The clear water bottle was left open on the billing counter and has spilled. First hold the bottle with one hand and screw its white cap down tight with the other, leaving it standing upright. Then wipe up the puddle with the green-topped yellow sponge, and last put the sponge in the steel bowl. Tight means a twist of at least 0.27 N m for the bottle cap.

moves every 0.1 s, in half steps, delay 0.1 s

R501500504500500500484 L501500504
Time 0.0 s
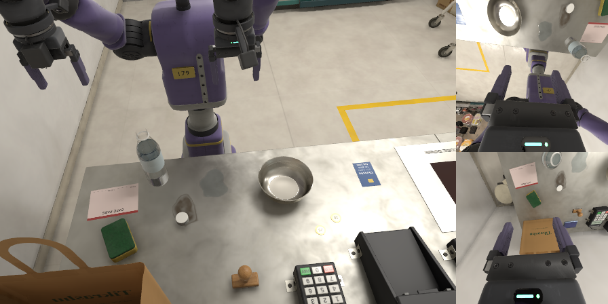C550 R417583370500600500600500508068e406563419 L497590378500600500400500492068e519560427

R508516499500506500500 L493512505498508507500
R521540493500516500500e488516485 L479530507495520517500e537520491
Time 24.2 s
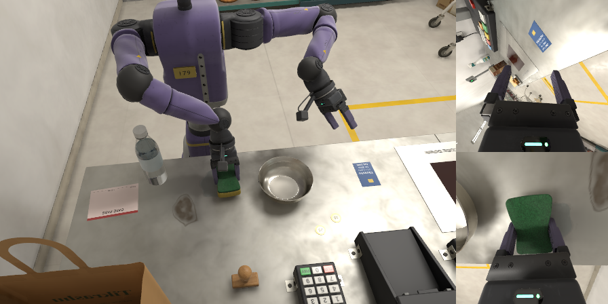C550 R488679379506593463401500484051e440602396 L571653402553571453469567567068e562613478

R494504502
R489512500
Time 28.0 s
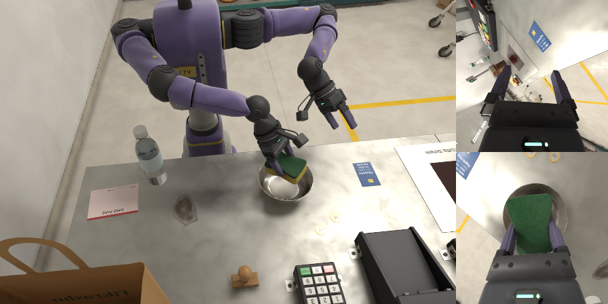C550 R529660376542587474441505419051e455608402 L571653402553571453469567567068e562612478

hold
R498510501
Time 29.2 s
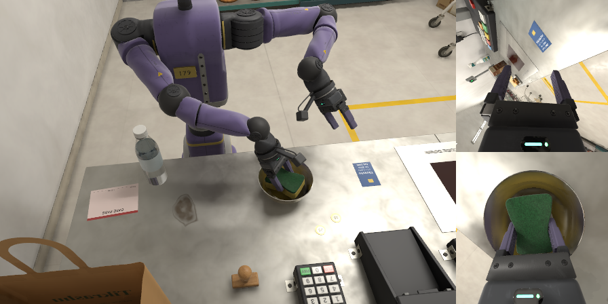C550 R529677375543587475442505419051e457624406 L571653402553571453469567567068e562613478

hold
hold
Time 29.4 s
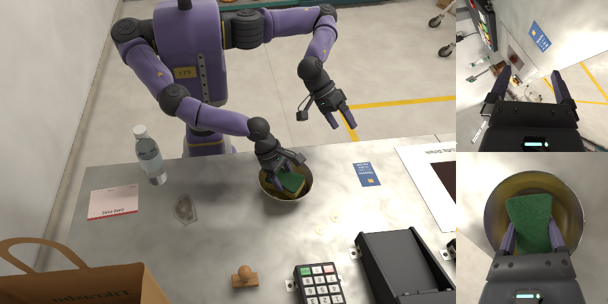C550 R529677375543587475442505419051e457624406 L571653402553571453469567567068e562612478

hold
hold
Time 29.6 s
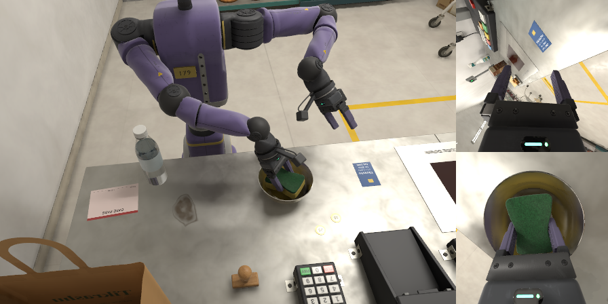C550 R530677375543587475442505419051e457624406 L571653402553571453469567567068e562612478

R496496506
hold
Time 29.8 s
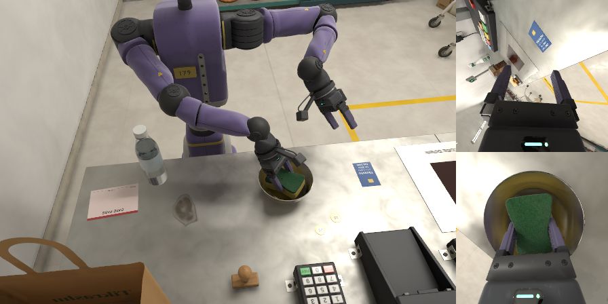C550 R530677375543587475442505419051e457624406 L571653402553571453469567567068e562612478

hold
hold
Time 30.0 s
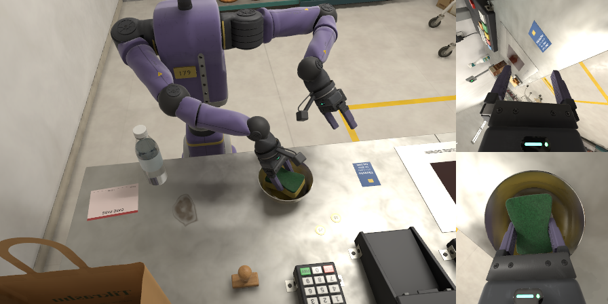C550 R530677375543587475442505419051e457624406 L571653402553571453469567567068e562612478

R495498504500500500517
hold
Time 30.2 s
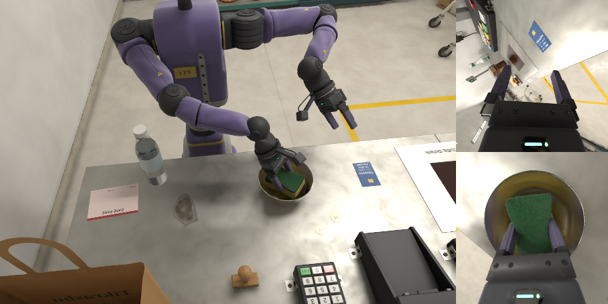C550 R529677375543587475442505419051e457624406 L571653402553571453469567567068e562612478

hold
hold
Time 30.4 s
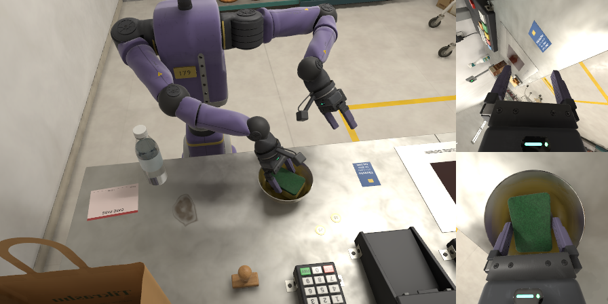C550 R529677375543587475442505419068e457624406 L571653402553571453469567567068e562612478

R495490504
R495476504
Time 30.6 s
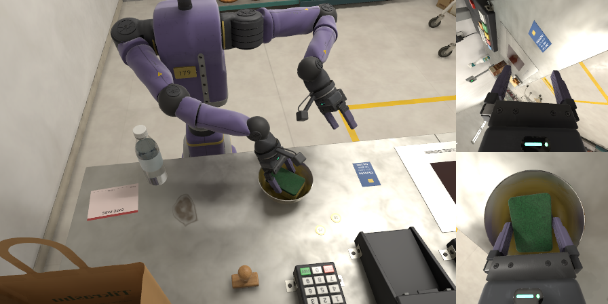C550 R529677375543587475442505419068e457624406 L571653402553571453469567567068e562612478

R496458506
R494442506
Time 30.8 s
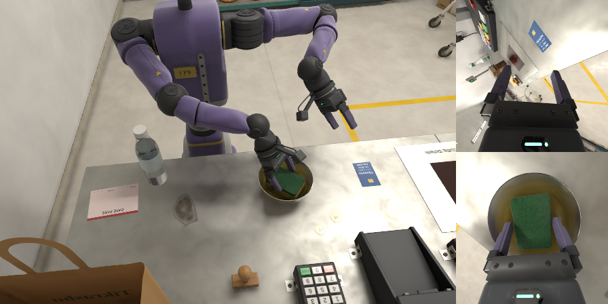C550 R529673375543587475442505419068e456623405 L571653402553571453469567567068e562612478

R487430505
R480418503
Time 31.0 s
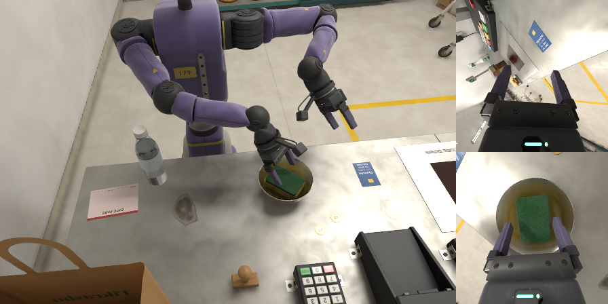C550 R529666376543587474442505419068e454620403 L571653402553571453469568567068e562612478

R477418502
R479430501
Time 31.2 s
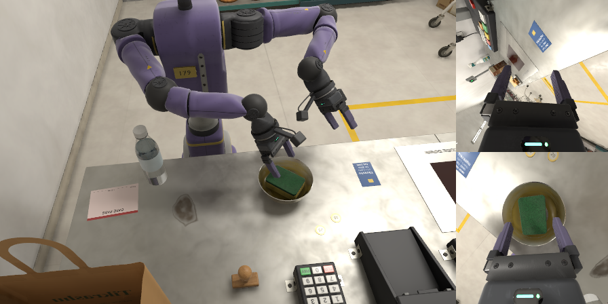C550 R526657376543587474442504419068e452615401 L571653402553571453469568567068e562612478

R484454502
R491480503
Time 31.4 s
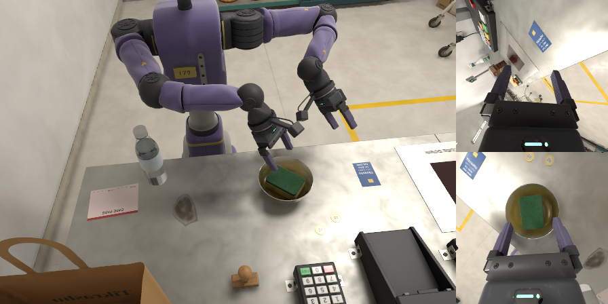C550 R525650376543587474442504419068e449611399 L571653402553571453469568567068e562612478

hold
hold
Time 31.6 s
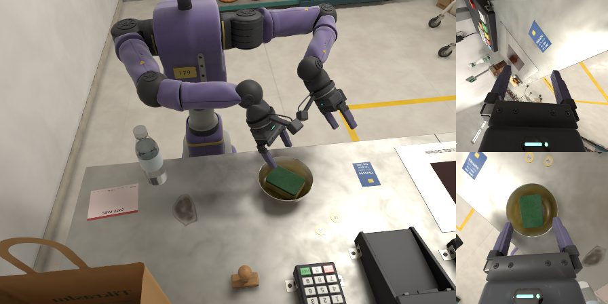C550 R524649376543587475442505419068e448609399 L571653402553571453469567567068e562612478

hold
hold
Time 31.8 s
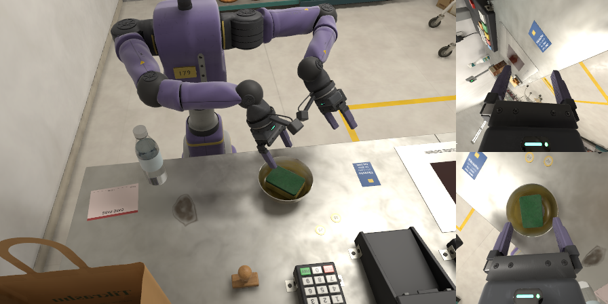C550 R524649376543587475442505419068e448609399 L571653402553571453469567567068e562613478

R497500503
R496500501
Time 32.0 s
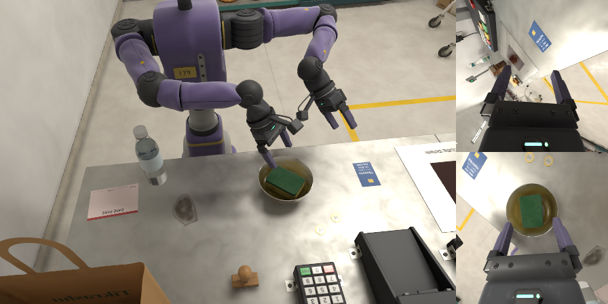C550 R524649376543587475442505419068e448609399 L571653402553571453469567567068e562613478

hold
hold
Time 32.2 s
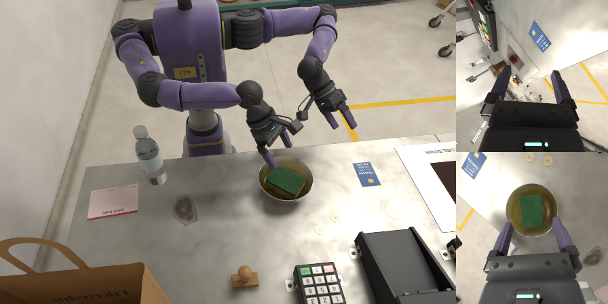C550 R524649375543587475442505419068e448610399 L571653402553571453469567567068e562612478

hold
hold
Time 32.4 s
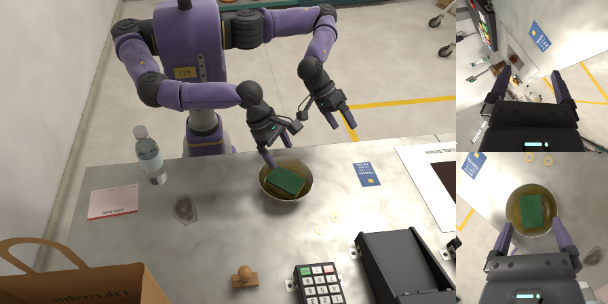C550 R524649375543587475442505419068e448610399 L571653402553571453469567567068e562612478

hold
hold
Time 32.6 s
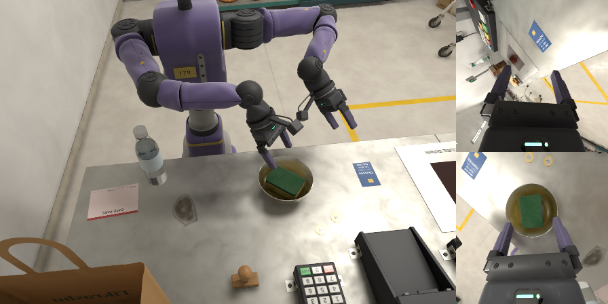C550 R524649375543587475442505419068e448610399 L571653402553571453469567567068e562612478

hold
hold
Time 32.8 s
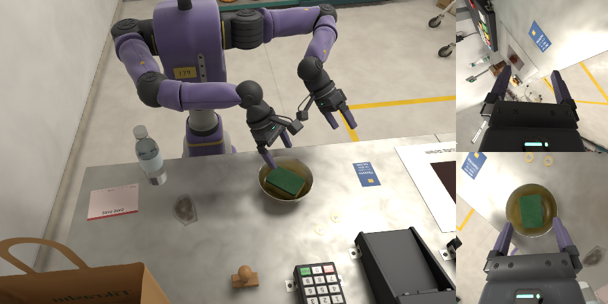C550 R524649375543587475442505419068e448610399 L571653402553571453469567567068e562612478

hold
hold
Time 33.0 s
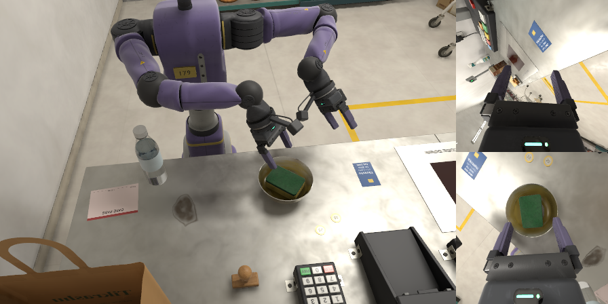C550 R524649375543587475442505419068e448610399 L571653402553571453469567567068e562612478

hold
hold
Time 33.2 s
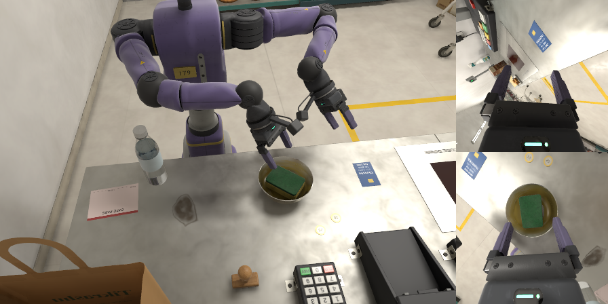C550 R524649375543587475442505419068e448610399 L571653402553571453469567567068e562612478

hold
hold
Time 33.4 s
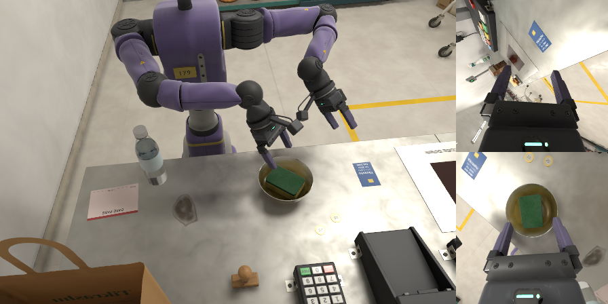C550 R524649375543587475442505419068e448610399 L571653402553571453469567567068e562612478

hold
hold
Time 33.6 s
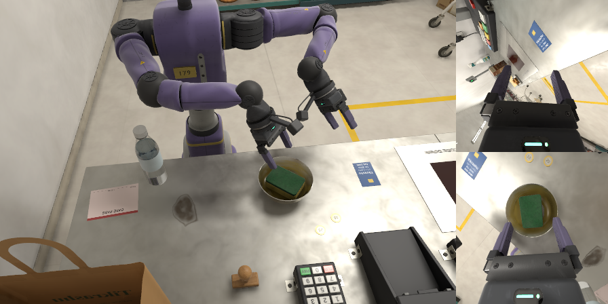C550 R524649375543587475442505419068e448610399 L571653402553571453469567567068e562612478

done
